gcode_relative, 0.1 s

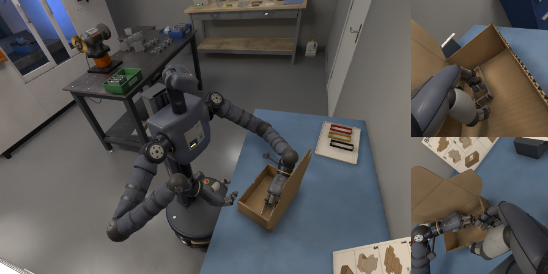R 444 -156 1041, 14 92 -36, 79 -32 -52, 34, tips 15 23 125, 21 71 126, 4 71 125, -12 72 122, -28 73 109. L 554 0 842, 2 -21 -98, -8 98 -21, 36, tips 15 -21 122, 24 -72 125, 6 -72 125, -10 -41 62, -22 -40 55. Base. Camera 748 -549 1783, -52 52 -67, 77 62 -12

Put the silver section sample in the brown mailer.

T2 G91 G1 X0.0 Y0.0 Z0.0 A0.0 B0.0 C0.0 S49.4
